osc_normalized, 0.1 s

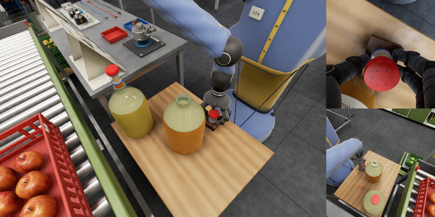R 514 78 55, 0 0 -100, -42 91 0, 40, tips 0 -32 177, 15 31 178, -15 30 178. Camera 913 325 708, -30 -55 -78, -79 60 -12

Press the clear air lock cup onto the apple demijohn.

[0.000, 0.000, 0.000, 0.000, 0.000, 0.000, 0.59, 0.000, 0.008, 0.000, 0.000, -0.008, 0.000, 0.000, -0.008, 0.000]
